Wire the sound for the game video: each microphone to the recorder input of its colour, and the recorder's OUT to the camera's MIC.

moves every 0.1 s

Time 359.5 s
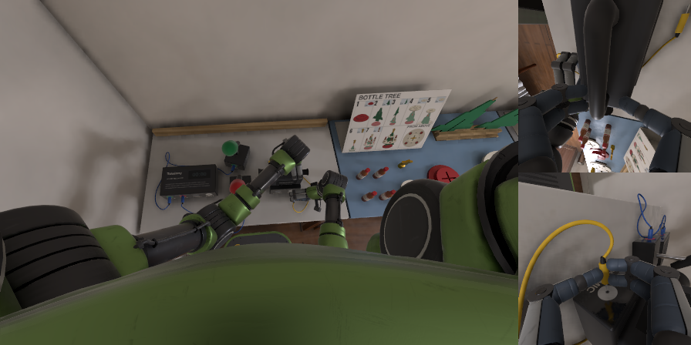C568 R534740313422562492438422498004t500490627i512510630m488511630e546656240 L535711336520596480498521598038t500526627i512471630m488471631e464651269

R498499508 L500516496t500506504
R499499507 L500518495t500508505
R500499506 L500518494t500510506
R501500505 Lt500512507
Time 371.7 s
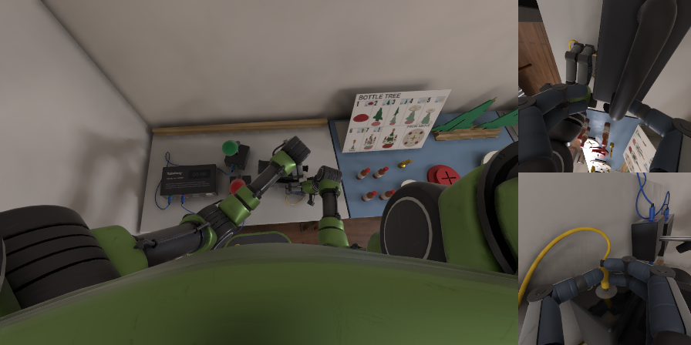C568 R530741321422563500437422505001t500490626i512508631m488510631e548657245 L536710338521596484498517598042t500530630i512471630m488471631e464651269

R501501508502499500500t500512492i500487491m500485491
R502500508499499500500
hold
Rt500513491i500486490m500484490 L497518489
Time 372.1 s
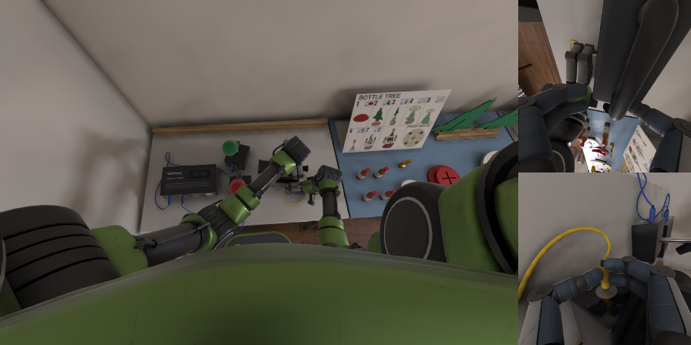C568 R530741321422563499437422504001t500490626i512508631m488510631e548657246 L536710338521596483498517598042t500530630i512471630m488471631e464651269

hold
hold
R501500506t500514490i500484490m500483490 L498517491
R500501505 L499516493t500496502
R499501503t500515489i500484489m500482489 L500515495
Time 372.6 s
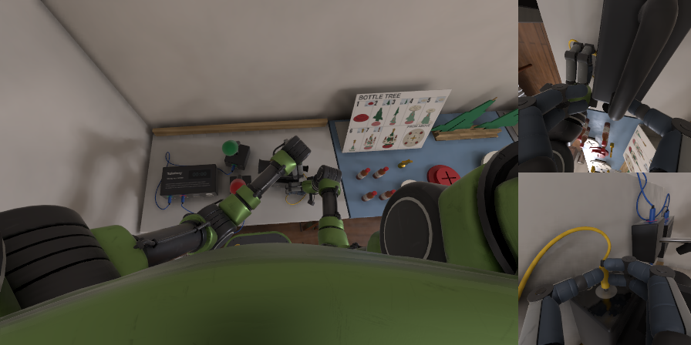C568 R530741321422563499437422504001t500490626i512508631m488510631e548657246 L536710338521596483498517598041t500529630i512471630m488471631e464651269

R499501502 L500514496
R499501502t500510493i500490492m500488492 Lt500498503
Rt500498500i500502497m500500497 L500513494
Rt500490503i500511499m500508499 Lt500502504
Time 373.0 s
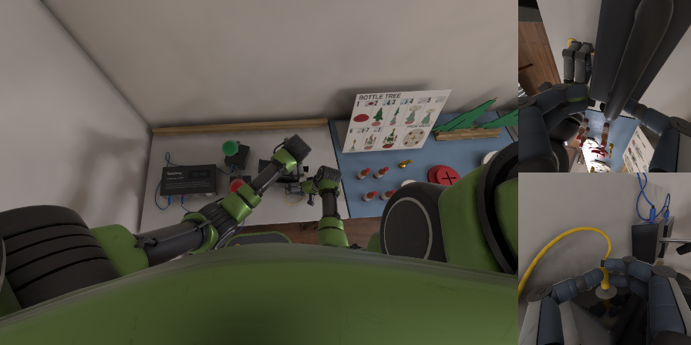C568 R530741321422563499437422504002t500490626i512508631m488511630e548657245 L537710338521596482498519598037t500525629i512471630m488471631e465650270

Rt500488504i500512500m500510500 Lt500503504
Rt500489504i500512501m500509501 Lt500505504
Rt500496502i500505501m500504501 Lt500506504
Ri500501500 Lt500508505
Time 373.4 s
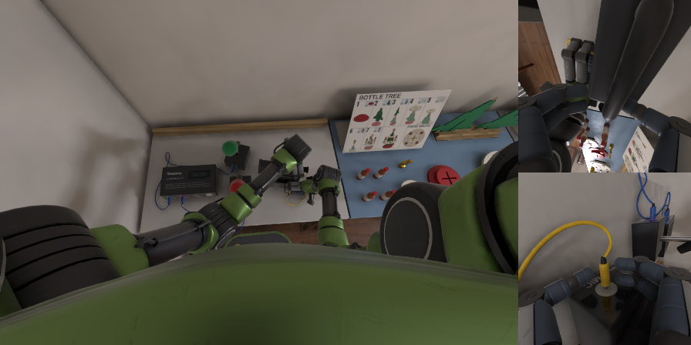C568 R529741321422563499437422504025t500478630i512521631m488520631e548657245 L537711338521596481498519598036t500524628i512471630m488471631e465650270

Rt500501500m500499500 Lt500509505
Ri500499500 Lt500510505
Lt500511505
Lt500512506
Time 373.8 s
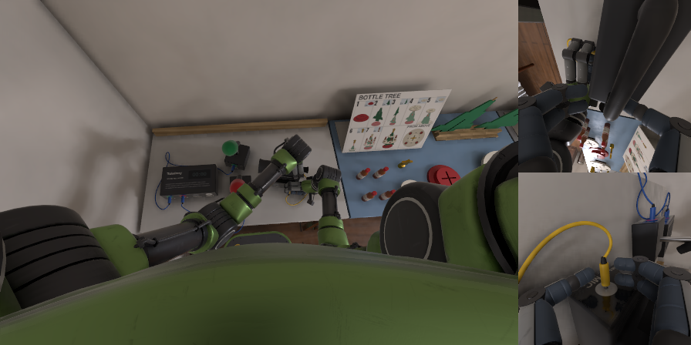C568 R529741322422563499437422504023t500479630i512520631m488520631e548657246 L537711338521596481498519598038t500526628i512471630m488471631e465650270

Lt500512506
Lt500513506
Lt500514506
Lt500515506
Lt500516507
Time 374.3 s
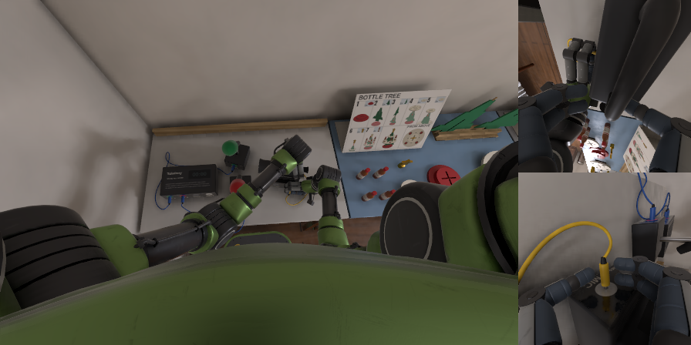C568 R529741322422563499437422504023t500479630i512520631m488520631e548657246 L537711338521596482498519598039t500527628i512471630m488471631e465650270

R500500499 Lt500516507
Lt500517507
hold
Lt500518507
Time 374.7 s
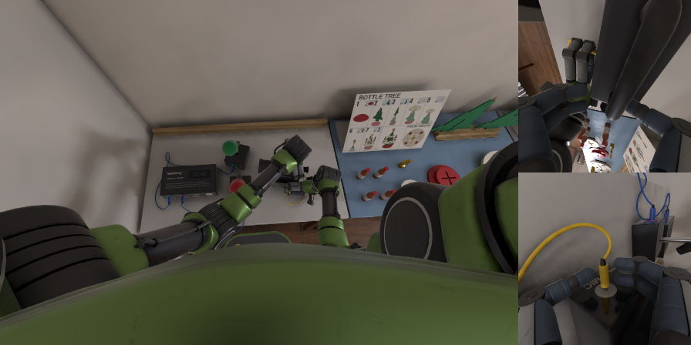C568 R529741322422563499437422504023t500479630i512520631m488520631e548657246 L537710338521596482498519598040t500527628i512471630m488471631e465650270

hold
Lt500518507
Lt500519506
R501500501500502500500
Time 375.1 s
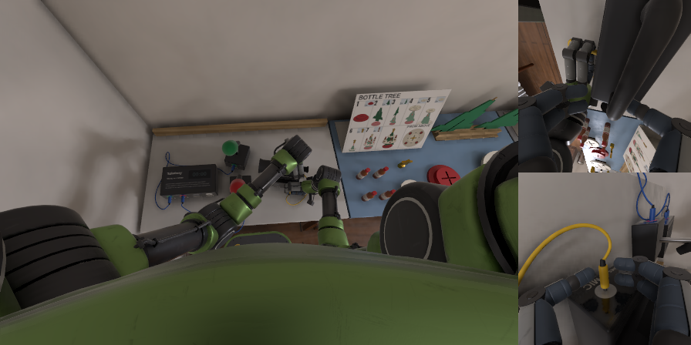C568 R529741322422563499437422504023t500479630i512520631m488520631e548657246 L537710338521596482498519598040t500528629i512471630m488471631e465650270

R501499501501504500500 Lt500519506
R502498500502507500500
R502497500503508500500
R502498500503507500500
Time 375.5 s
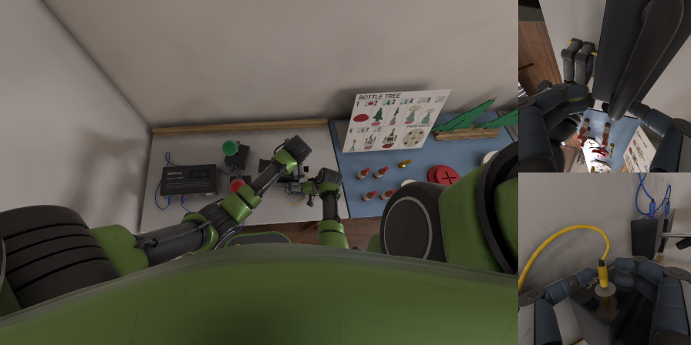C568 R530740322422563506438422507023t500479630i512520631m488520631e547656243 L537710338521596482498519598041t500529629i512471630m488471631e465650270

R502499501502505500500
R501500501 Lt500518506
hold
hold
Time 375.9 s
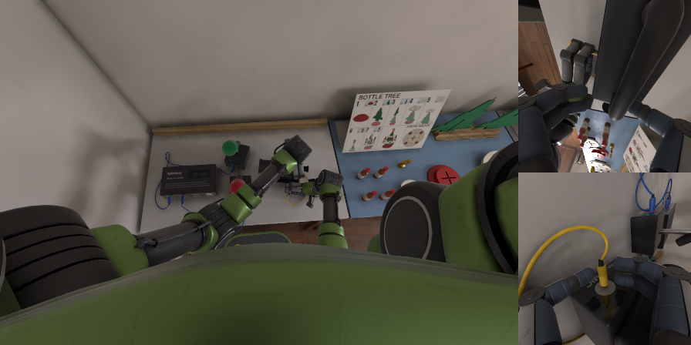C568 R530740322423563510438422508023t500479630i512520631m488520631e547656241 L537710338521596482498519598042t500530629i512471630m488471631e465650270

hold
Rt500506500i500495500m500495500
hold
Rt500506500i500495500m500495500 Lt500517506
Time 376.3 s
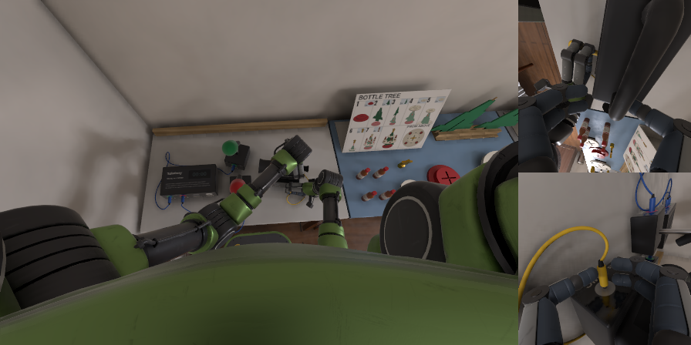C568 R530740322423563510438422508015t500484630i512516631m488516631e547656241 L537710338521596482498519598042t500530629i512471630m488471631e465650270

Rt500506500i500495500m500495500
Rt500501499i500495500m500495500 Lt500516506
Ri500495500m500495500
Ri500495500m500495500 Lt500516507
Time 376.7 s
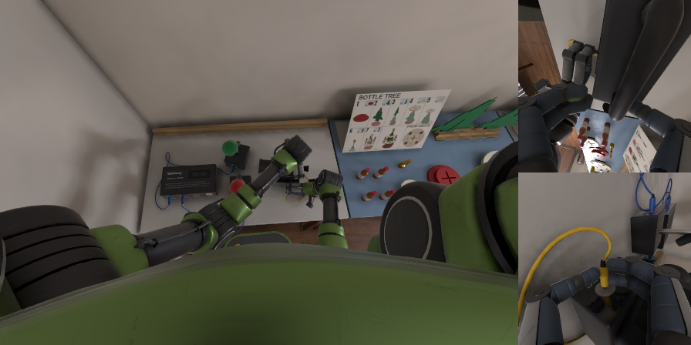C568 R530740322423563510438422508008t500486630i512511631m488511631e547656241 L537710338521596482498519598042t500530629i512471630m488471631e465650270

Ri500495500m500500499 Lt500515507
Ri500495500m500501500
Rt500505498i500498498m500496498
Rt500512493i500493495m500490495
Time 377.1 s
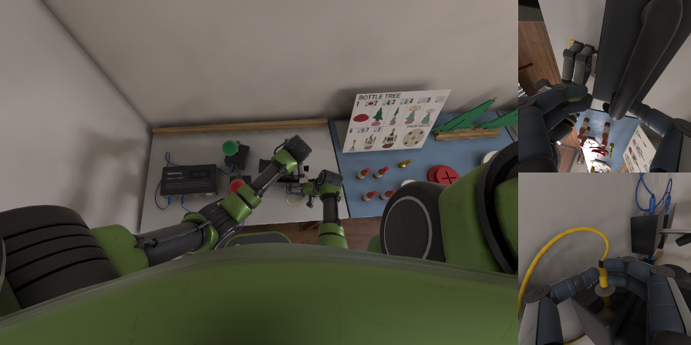C568 R530740322423563510438422508005t500486629i512507631m488509630e547656241 L537710338521596482498518598042t500530630i512471630m488471631e465650270

hold
Rt500512492i500491494m500490494
Rt500509494i500492495m500491495
Rt500506497i500494497m500493497
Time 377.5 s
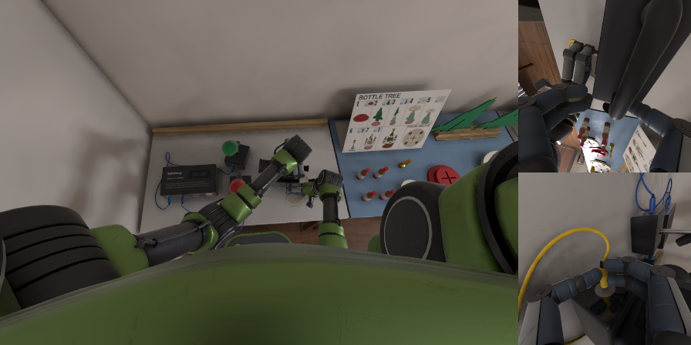C568 R530740322423563510438422508002t500488627i512507630m488509630e547656241 L537710338521596482498518598042t500530630i512471630m488471631e465650270

Rt500503499i500496498m500495498
Rt500501500i500498499m500497499
hold
Lt500514506
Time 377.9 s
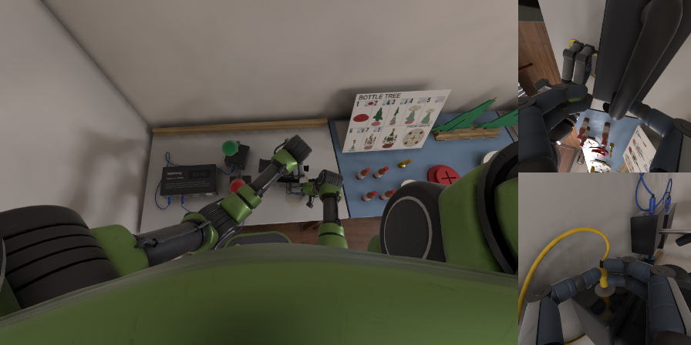C568 R530740322423563510438422508004t500487628i512507630m488509631e547656241 L537710338521596482498518598043t500530630i512471630m488471631e465650270

R500500501500499500500 L498516496
R501500501500498500500 L498518496
R501500502 L498519495
R501500504 L498520494
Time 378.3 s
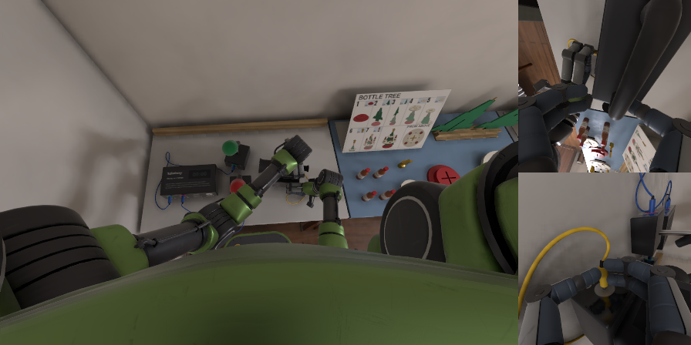C568 R531740322423563509438422507004t500487628i512507631m488509631e547656241 L537710338521596483498518598042t500530629i512471630m488471631e465650270

R501501506
R501501508 L498520493
R501500509
R502500510
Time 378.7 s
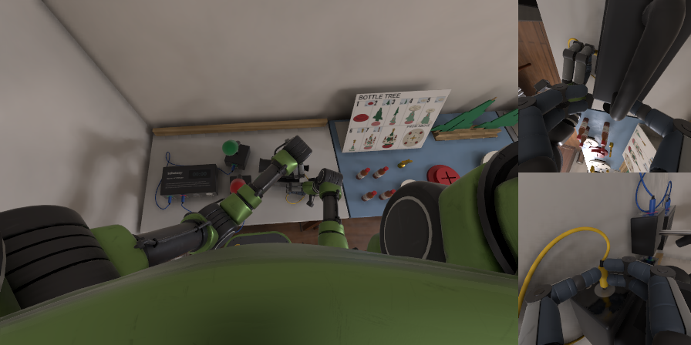C568 R531740323422563508438422507004t500487628i512507631m488509631e547656243 L537710339521596484498517598043t500531629i512471630m488471631e465650270

R502500511 L498521493
R502500512
R502500513 L497521493t500512506
Lt500511506
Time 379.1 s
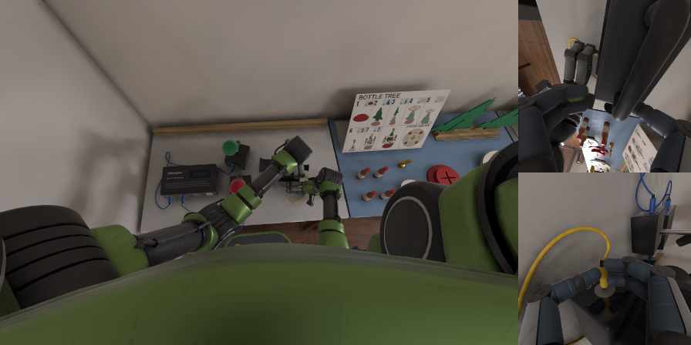C568 R531740324422563508438422507004t500487628i512507631m488509631e548656244 L538710339521596484498517599046t500534629i512471630m488471631e465650271

R502499512 L497521493t500510506
Lt500508506
Lt500507507
Lt500506507
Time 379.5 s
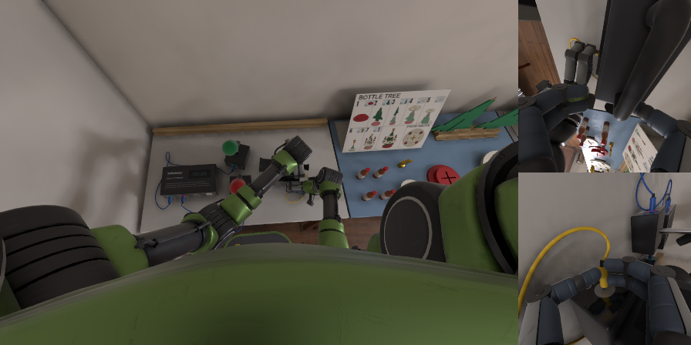C568 R531740324422563508438422507004t500487628i512507631m488509631e548656244 L538710339521596484498516599046t500534630i512471630m488471631e465650270

Lt500505507
hold
Lt500504506
R502499508 L497522492
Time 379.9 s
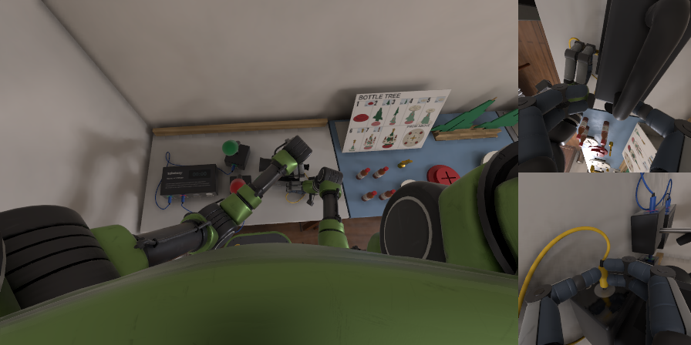C568 R531740324422563508438422507004t500487628i512507631m488509631e548656244 L538710339521596485498516599046t500534630i512471630m488471631e465650270

R501499506 L497521493t500503505
R501499505 L497521494t500502505
R500500504
R501499504500500501500 Lt500503505
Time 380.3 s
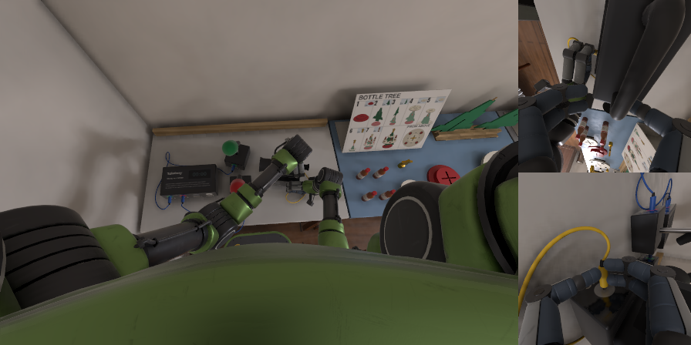C568 R530740323422563508438422507004t500487628i512507631m488509631e548656243 L538710339521596484498517599043t500531630i512471630m488471631e465650270

R501499505500500502500 Lt500503505
R502499505501500503500 L497521490
R502500506501500503500 L496521489
R502501507501500504500 L496521488
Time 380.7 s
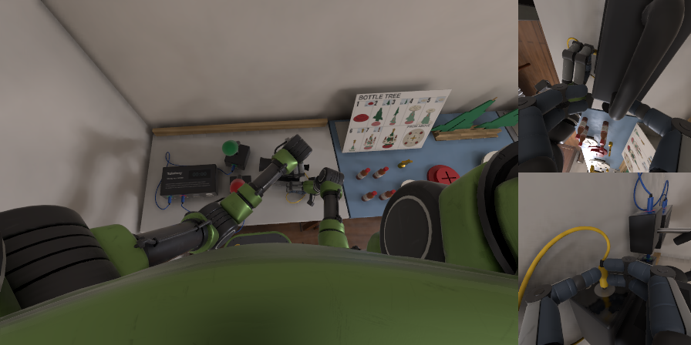C568 R531740323421561508440420507004t500487628i512507631m488509631e547656244 L538710339521596484498517599042t500530630i512471630m488471631e465650270

R502501508501500505500
R502500508501500505500 L496521487t500504505
R501499509501501505500
Rt500503499i500497498m500495498 L496522487
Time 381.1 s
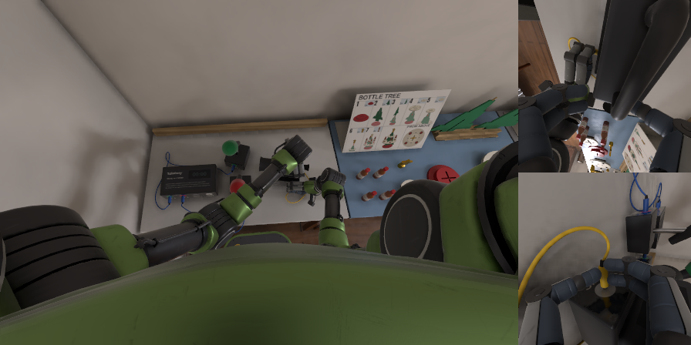C568 R530740324417556508445417506004t500487628i512507631m488510631e547657246 L538710339521596484498516599044t500532630i512471630m488471631e465650270

R502499510 L496522487t500502504
R503499510501500499500t500504498 L496523487
R503499511501500495500i500496497 L496523487t500501504
R502498511500500493500 L496523487t500500504
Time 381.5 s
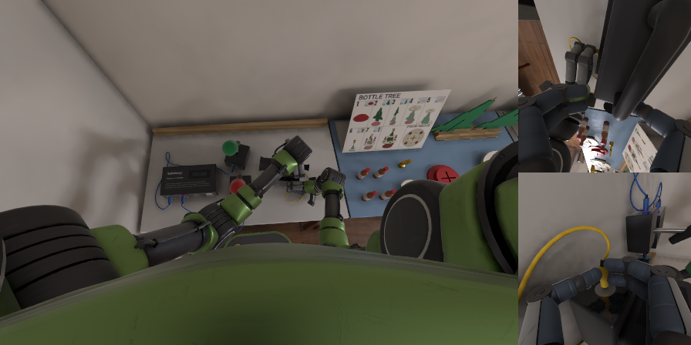C568 R531740324418557508443418506003t500488628i512508631m488509631e548657246 L538710339522596485498516599046t500533630i512471630m488471631e465650270

R502498511500501492500 Lt500499504
R502498511500501494500 Lt500497504
R502499510501501496500
Lt500496504
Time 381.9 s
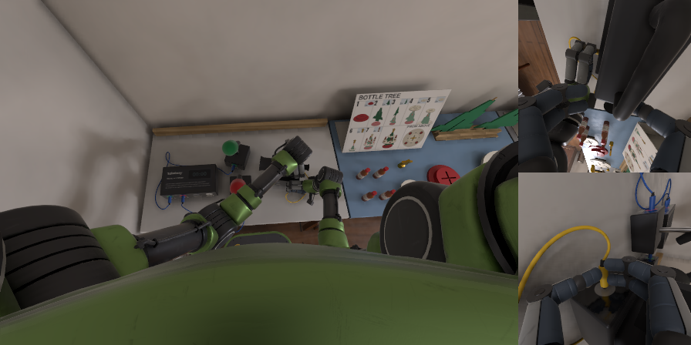C568 R531740324422562507438422507003t500488628i512508631m488509631e548656244 L538710339522596485498516599046t500534630i512471630m488471631e465650270

Lt500495504
Lt500494504
hold
Lt500493503
Lt500493503
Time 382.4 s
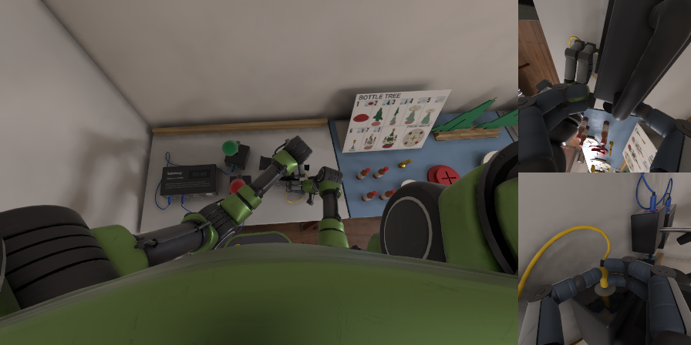C568 R530740324422563508438422507003t500488628i512508631m488509631e548656244 L538710339522596485499516599045t500533630i512471630m488471631e465650270

Rt500504498m500494497 Lt500493503
R502499509501502500500t500505498i500495497 L495523486t500492503
R502499510501503500500m500493497
R502499510501504501500 L494523485t500492502
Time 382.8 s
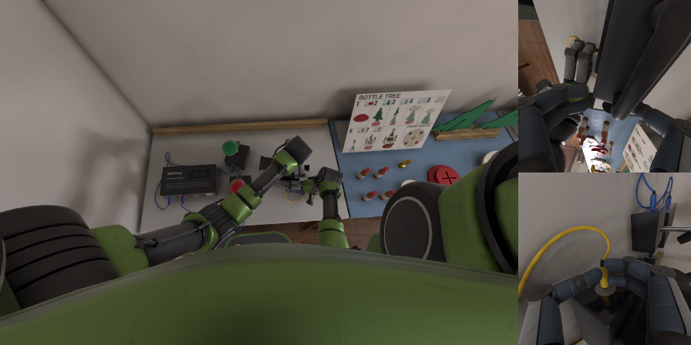C568 R530740324423563509438422508003t500489628i512508631m488510631e548656244 L538710339522596485499516599044t500532630i512471630m488471631e465650270

R502499511501504503500t500505497 Lt500491502
R503499512502503505500i500494496 L493523484
R503499513502502506500m500492496
R503499514502501506500t500505497 L493523483t500490502
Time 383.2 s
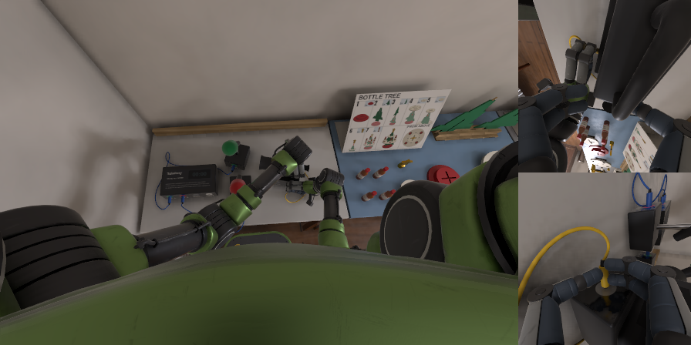C568 R530740324420559511442419509002t500489627i512508631m488510631e547656244 L538710339522596485499516599044t500532630i512471630m488471631e465650270

R503498514t500506497i500493496 L492524483
R504498515501501500500t500506496i500493495m500491495 L492524483t500489501
R504498515501501496500i500492495 Lt500488500
R503498513500501493500t500507496m500490495 L492524483t500487500
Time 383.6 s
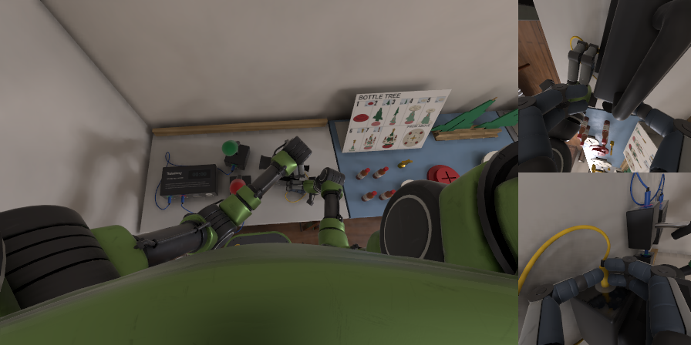C568 R530740325419558510442419508001t500490626i512508631m488510631e547657245 L538710338522596485499516599045t500533630i512471630m488471631e464651269

R503498513500501493500i500491495
Rt500507496i500490494m500489494 Lt500487500
Lt500486499
Rt500508495m500488493
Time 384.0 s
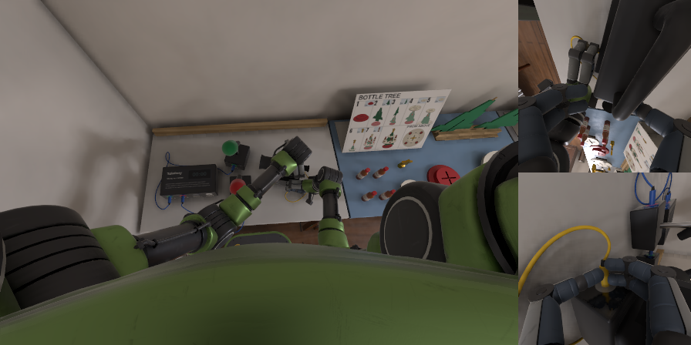C568 R530740325422562510438422509001t500491627i512508631m488510631e548656244 L538710338522596485499516599044t500532630i512471630m488471631e464651269

Ri500489493 Lt500485499
hold
Rt500509495i500488493m500487493
Rt500510494i500488492 Lt500485499
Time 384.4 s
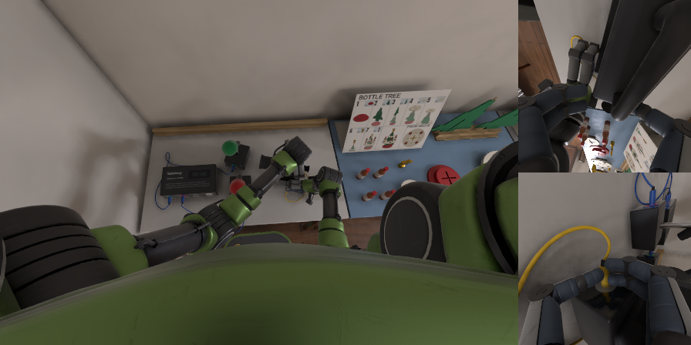C568 R530740325422562510438422509001t500491627i512508632m488510631e548656244 L538710338522596485499516599043t500531630i512471630m488471631e464651269

hold
R503498512t500510493i500487492m500486492 L493523485
R502499510 L493521487
R502499508t500511492i500486491m500485491 L494520488t500486500
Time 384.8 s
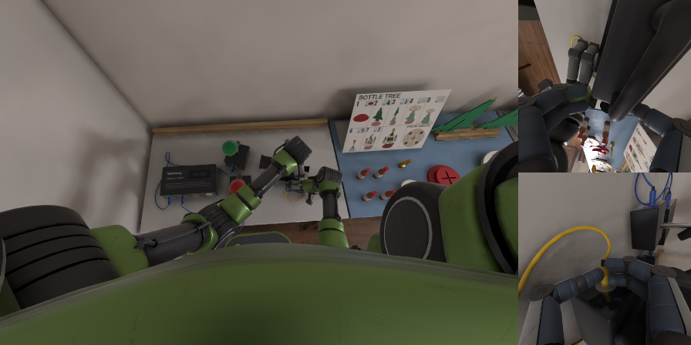C568 R530740325422562510438422509001t500491627i512508632m488510631e548656244 L538710338522596484499516599041t500529629i512471630m488471631e465650269

R502499507 L495519490
R501499505500500500500t500512491i500486490m500484490 L496518490t500489501
R501499504 L496516491t500491501
R501499502 L496515491t500493501
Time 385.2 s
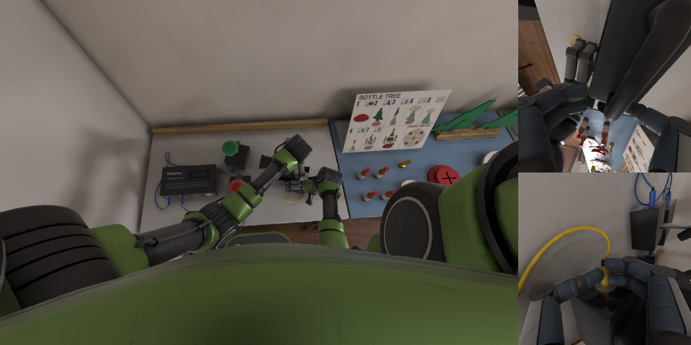C568 R530740324422562510438422510001t500491627i512509632m488510631e547656243 L538710339521596482499518598036t500524629i512471630m488471631e465650270

R500500501t500513490i500484489m500483490 L497514491t500495502
Lt500496502
R501500501t500514489m500482489 Lt500498502
R501500501500500500500 Lt500499502
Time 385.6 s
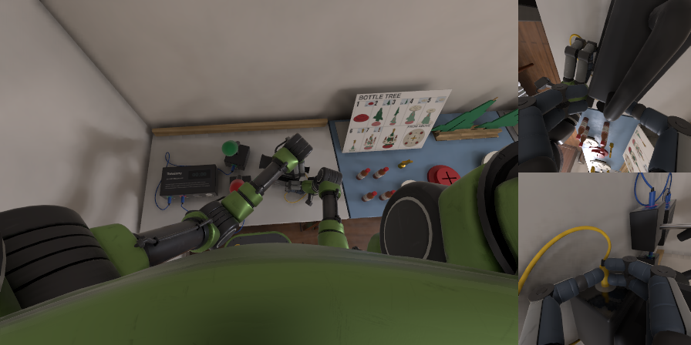C568 R530740323422562510438422510001t500491627i512509632m488510631e547656242 L538711339521596482499519598036t500524629i512471630m488471631e466649270

R501500502t500515488i500483488 Lt500500503
Lt500502503
Rt500516488m500481488 Lt500503503
Rt500516487i500482487 Lt500504503
Lt500505504
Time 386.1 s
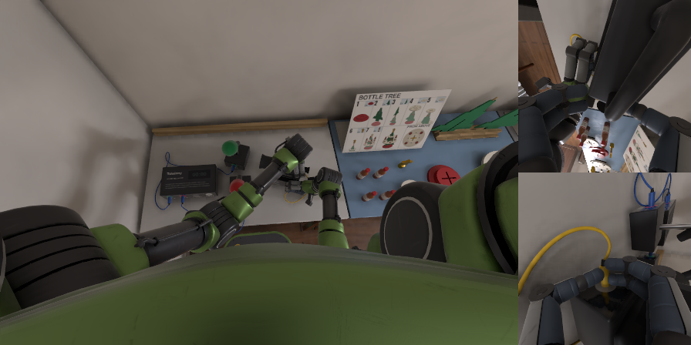C568 R529740324422562509439422510001t500491627i512509632m488510631e547656243 L538711339521596481499519598037t500525628i512471630m488471631e466650271

R501500502 L496512493t500505504
R500500501 L497510494t500506504
R500500499 L497509495t500507505
R501500498500498500500 L497509494t500507505
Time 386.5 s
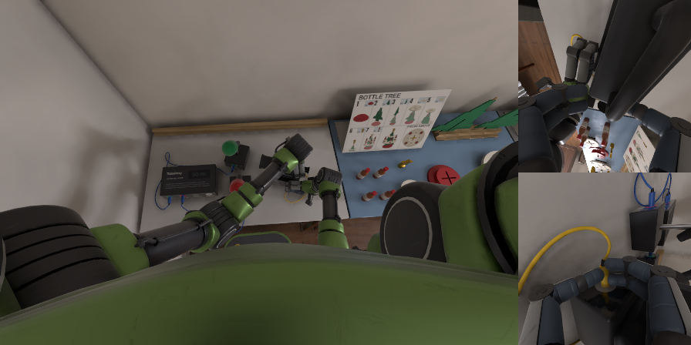C568 R529740324422562510439422510001t500491627i512508632m488510631e547656243 L538711338521596481498520598038t500526628i512471630m488471631e466650271

R502500496500497500500 L497509493t500508505
R503500494500495500500 L496509491t500509505
R504500492500493500500 L496510490t500510505
R506500490500492500500 L495510488t500510505
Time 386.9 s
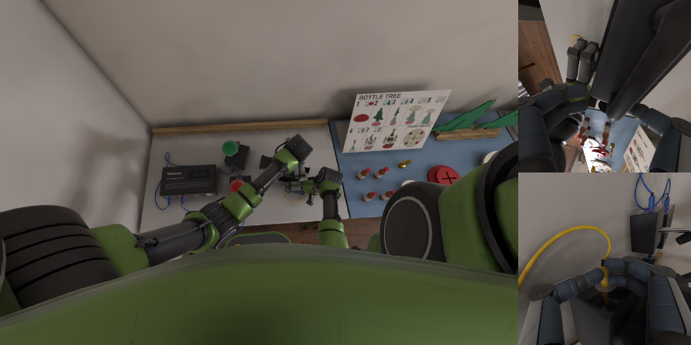C568 R530740323422562507438422507001t500491627i512509632m488510631e547656243 L538710337521596481499520598040t500527629i512471630m488471631e465650270

R507500488500491500500 L494510487t500510505
R508500486500491500500t500517486i500481486m500480487 L493511487
R508500485500491500500 L492511486
R508500484499491499500 L491512486
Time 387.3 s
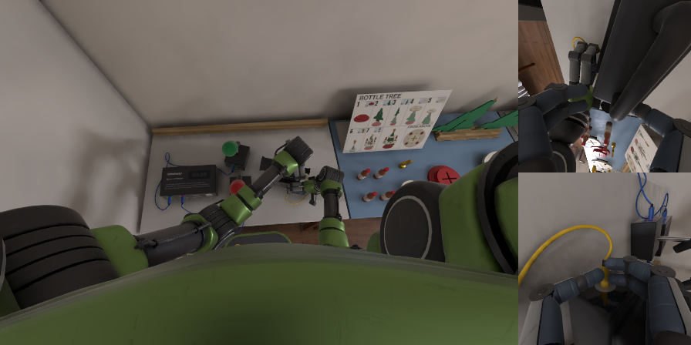C568 R531740320421562500438421501001t500491626i512509633m488510632e548656243 L538710335521596481499519598043t500531630i512471630m488471631e464651267

R508501485499492499500 L492512487
R507502488500493499500t500509495i500482487m500478485 L492513488
R505504492t500502503i500491495m500477485 L493513490t500502503
Rt500501505i500493498m500488494 Lt500500503
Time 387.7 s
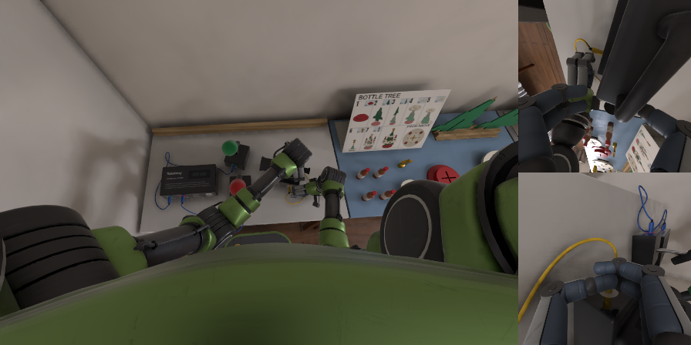C568 R533740318422562494438422497000t500506615i512496624m488497625e547656244 L537709334521596482499518598048t500536631i512471630m488471631e463651267

Rt500499506i500497499m500496498 Lt500498503
Rt500492511i500504503m500505504 Lt500497502
Rt500488512i500508504m500509504 L499499499500500500500t500497502
Rm500507503 Lt500497502
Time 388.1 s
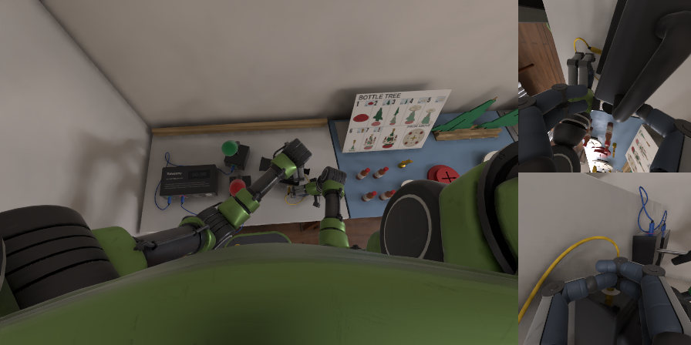C568 R533740317422562493438422496000t500505619i512498628m488498628e547656244 L536710334521596482499518598046t500534631i512471630m488471631e463651266

Rm500506502 Lt500497501
Rt500489510 Lt500497500
Lt500497499
Lt500496498
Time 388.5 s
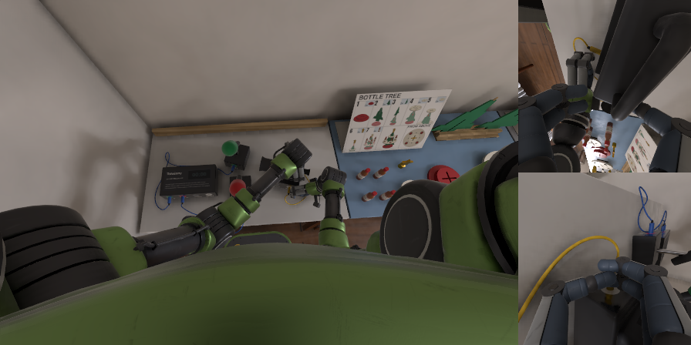C568 R533740317422562493438422496000t500505620i512500630m488500630e547656243 L537709334521596483499518598044t500532632i512471630m488471631e463651266

hold
L499500498t500496498
Lt500496498
Lt500496498
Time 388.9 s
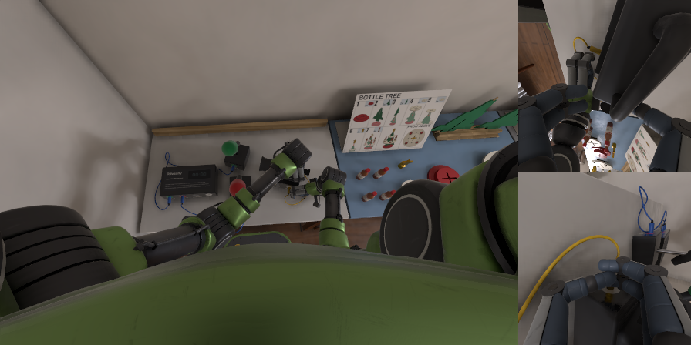C568 R533740317422562493438422496000t500505620i512501630m488500630e547656243 L536709334521596482499518598043t500531631i512471630m488471631e463651266

Lt500497498
Lt500497498
Lt500497498
hold
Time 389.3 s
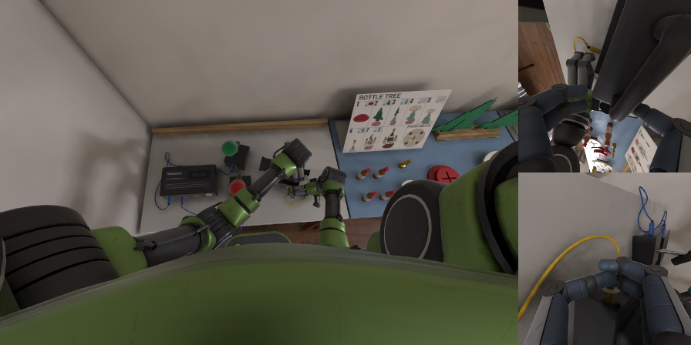C568 R533740317422562493438422496000t500505620i512501630m488500630e547656243 L536709334521596482499518598042t500530630i512471630m488471631e463651266

hold
hold
Lt500498499
hold
Lt500499499
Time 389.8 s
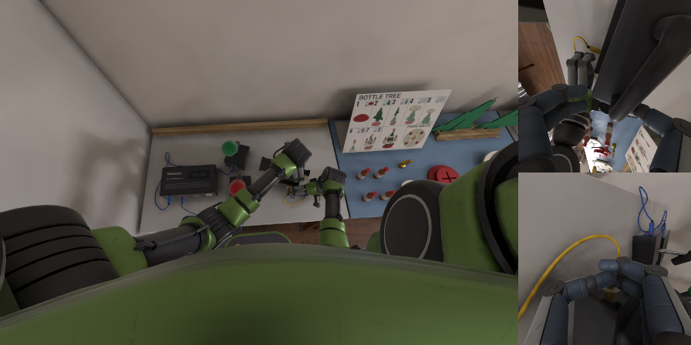C568 R533740317422562493438422496000t500505620i512501630m488500630e547656243 L536709334521596482499518598041t500529629i512471630m488471631e463651266

hold
hold
Lt500499500
hold
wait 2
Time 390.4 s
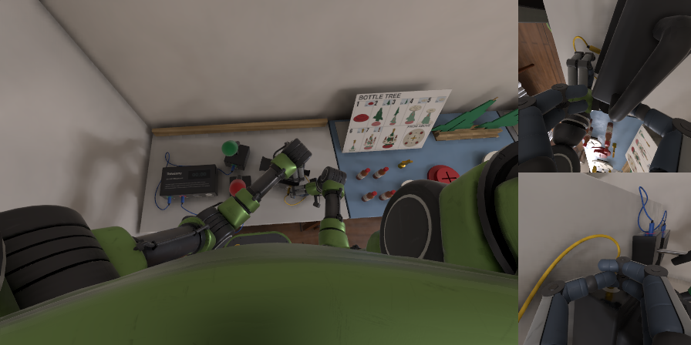C568 R533740317422562493438422496000t500505620i512501630m488500630e547656243 L536709334521596482499518598041t500529629i512471630m488471631e463651266

Lt500500501
hold
hold
hold
hold
hold
Lt500501499
hold
hold
hold
hold
hold
Lt500500501
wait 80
L500498502
L501496506
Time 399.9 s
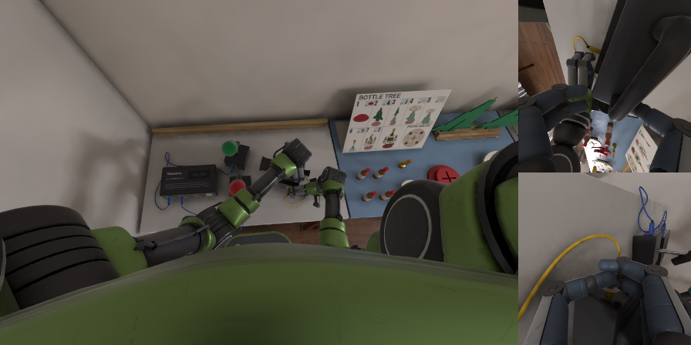C568 R533740317422562493438422496000t500505620i512501630m488500630e547656244 L536709334521596482499518598043t500530630i512471630m488471631e463651266

L502494509
L502491510
L501487508
R500499499 L501483505t500504502i500496502m500496502
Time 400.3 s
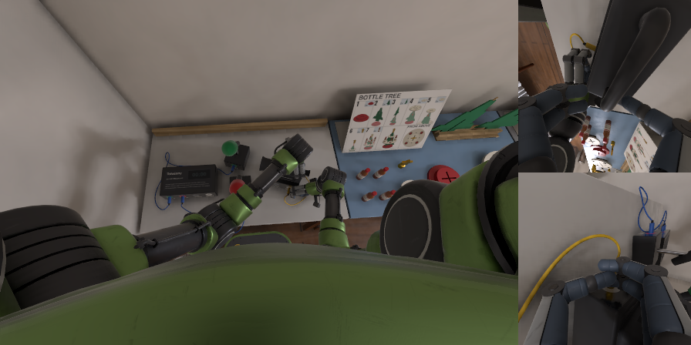C568 R533740317422562493438422496000t500505620i512501630m488500630e547656244 L537708337521596482499518598043t500530630i512471630m488471631e464650269

R502497496t500487509i500506501m500506501 L500480502t500512512i500488513m500487513
R504494493t500482509i500511501m500511501 L499477500t500518515i500481516m500480516
R506492490500499499500t500480509i500513501m500514501 L498477500501500499500t500521511i500477511m500477511
R507491489499498497500i500511500 L496479499502501498500t500519505i500480504m500480504
